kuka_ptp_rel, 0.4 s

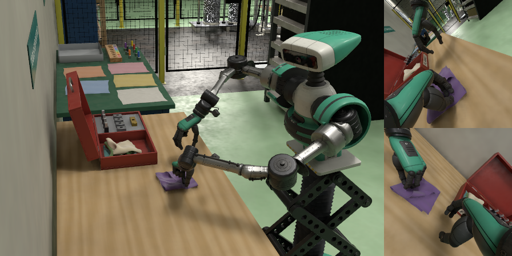R joints 104 68 -105 123 -125 58 -121, 501 -206 88, 1 0 -100, 99 13 1, 43, tips 15 18 124, 24 76 125, 6 76 125, -10 40 66, -21 39 59. L joints 71 20 -67 65 100 -68 -63, 551 -21 19, -1 -12 -99, 9 99 -12, 3, tips 15 -38 124, 23 -56 126, 6 -56 125, -10 -40 66, -22 -39 60. Torso joints 231. Base. Camera 961 1474 951, -25 -88 -41, -96 26 2

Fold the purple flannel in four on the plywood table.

L: PTP_REL {A1 -0.15, A2 -0.19, A3 -0.02, A4 -0.30, A5 -0.07, A6 0.11, A7 -0.22}
L: GRIP(6.7)
L: SET_thumb({thumb_x 1.0, thumb_y 3.0, thumb_z 0.0})
L: SET_index({index_x 0.0, index_y -3.0, index_z 0.0})
L: SET_middle({middle_x 0.0, middle_y -3.5, middle_z 0.3})
